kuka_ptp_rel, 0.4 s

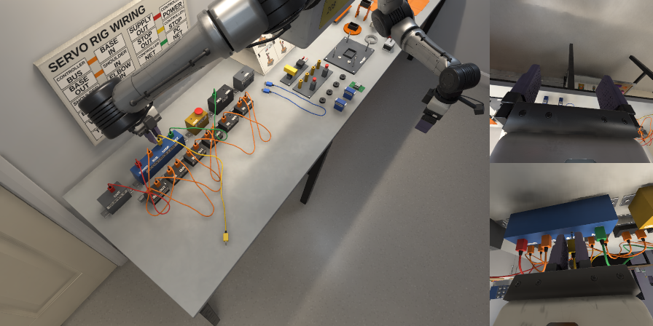R joints -46 52 -88 81 -80 -70 149, -289 -379 881, 38 0 -92, 0 100 0, 15. L joints 11 25 -32 104 27 -99 36, 402 198 944, 0 0 -100, 0 -100 0, 94. Torso joints 571. Base. Camera 338 -688 1760, -32 40 -86, 79 61 0

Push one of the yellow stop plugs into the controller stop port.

R: PTP_REL {A1 0.79, A2 -1.35, A3 0.24, A4 -2.46, A5 -0.05, A6 1.13, A7 0.98}
R: GRIP(0.0)
L: PTP_REL {A1 -0.04, A2 0.05, A3 0.02, A4 0.06, A5 0.02, A6 -0.02, A7 0.00}
